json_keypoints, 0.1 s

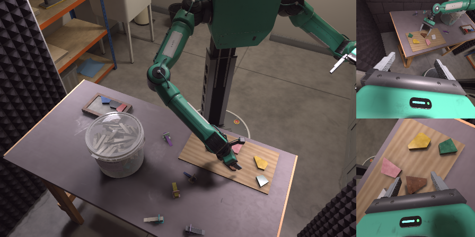R 678 -139 62, -7 55 -83, 99 12 0, 82. L 556 317 386, 34 -71 -62, -88 -47 5, 110. Base. Camera 1322 -503 1149, -65 10 -76, 15 99 0
{"right": {"points": [686.2, -205.3, 162.1, 627.3, -145.2, 62.5, 728.7, -133.0, 62.2]}, "left": {"points": [515.3, 402.0, 460.7, 498.2, 287.0, 389.2, 612.9, 347.7, 382.3]}, "base": [0.0, 0.0, 0.000]}

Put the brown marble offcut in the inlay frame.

{"right": {"points": [685.4, -204.3, 146.1, 626.5, -144.2, 46.5, 727.9, -132.1, 46.2]}, "left": {"points": [515.2, 401.9, 460.7, 498.2, 287.0, 389.1, 612.9, 347.7, 382.3]}, "base": [0.0, 0.1, 0.000]}
